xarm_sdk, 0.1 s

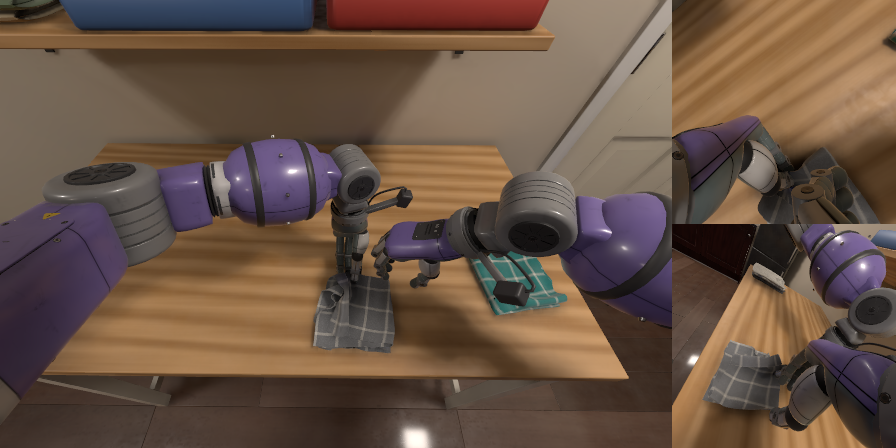R 376 -108 901, 0 -1 -100, 40 91 0, 33, tips 15 23 124, 21 71 125, 4 71 125, -12 71 122. L 421 -38 826, -67 0 -74, -74 0 67, 0, tips 12 -36 124, 20 -49 125, 3 -51 126, -13 -47 122. Base. Head 0 52. Camera 158 0 1317, 62 0 -78, 0 -100 0
right.set_servo_cartesian([376.4, -107.7, 901.4, -179.8, 0.2, 156.2])
right.set_gripper_position(294)
right.move_thumb(14.8, 22.7, 124.3)
right.move_index(21.1, 70.9, 125.4)
right.move_middle(3.6, 70.8, 125.2)
right.move_ring(-12.1, 71.2, 121.5)
left.set_servo_cartesian([421.4, -38.1, 825.6, 138.0, 0.0, -90.3])
left.set_gripper_position(0)
left.move_thumb(12.4, -36.3, 124.4)
left.move_index(20.1, -49.4, 125.2)
left.move_middle(2.7, -50.6, 125.9)
left.move_ring(-12.7, -47.3, 121.9)
base.move(0.0, 0.0, 0.0)
head.move(0.1, 51.5)

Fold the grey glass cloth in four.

right.set_servo_cartesian([361.4, -86.6, 892.4, -180.3, 0.1, 162.2])
right.move_thumb(14.9, 22.6, 124.3)
right.move_index(21.0, 70.9, 125.3)
right.move_middle(3.7, 70.9, 125.1)
right.move_ring(-12.1, 71.3, 121.5)
left.move_thumb(19.0, -66.3, 111.0)
left.move_index(19.3, -31.7, 117.5)
left.move_middle(4.4, -42.0, 120.9)
left.move_ring(-12.6, -47.7, 121.6)
base.move(-0.1, 0.1, 0.0)
